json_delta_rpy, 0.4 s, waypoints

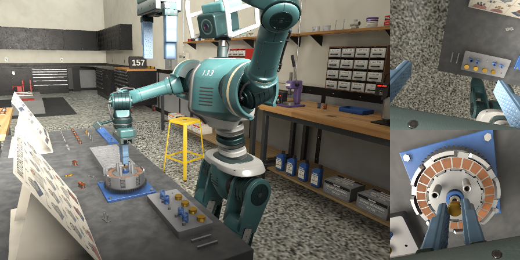R 400 -41 993, 0 1 -100, 1 -100 -1, 17. L 435 408 1361, 0 0 -100, 0 -100 0, 110. Base. Camera 655 997 1355, -45 -86 -23, -89 46 1

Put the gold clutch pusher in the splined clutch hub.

{"right": {"position": {"x": -0.6, "y": 0.6, "z": -4.8}, "rotation": {"roll": 0.0, "pitch": 0.0, "yaw": 0.2}, "grip": 0.00}, "left": {"position": {"x": 0.0, "y": -0.2, "z": 0.0}}}
